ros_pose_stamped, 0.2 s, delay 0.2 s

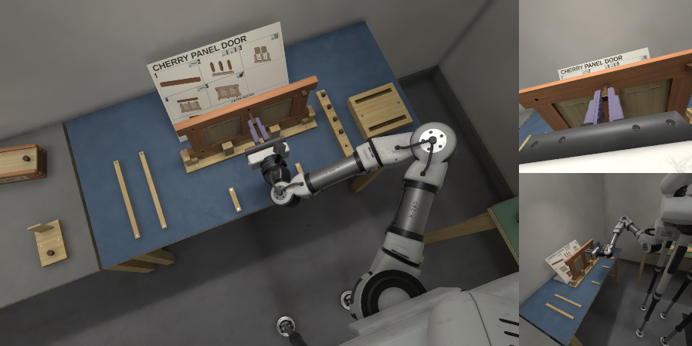R 770 94 268, 99 1 -11, 1 -100 -1, 11. Base. Camera 371 227 1228, 26 -10 -96, -35 -94 0
pose: {position: {x: 0.7699, y: 0.0944, z: 0.2680}, orientation: {x: -0.747, y: -0.002, z: -0.665, w: 0.008}}
gripper: {position: 0.0109}
base: {forward: 0.0000, left: 0.0000, turn_left: 0.000}

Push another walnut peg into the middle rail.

pose: {position: {x: 0.7799, y: 0.0945, z: 0.2679}, orientation: {x: -0.747, y: -0.002, z: -0.665, w: 0.008}}
gripper: {position: 0.0000}
base: {forward: 0.0001, left: 0.0002, turn_left: 0.000}
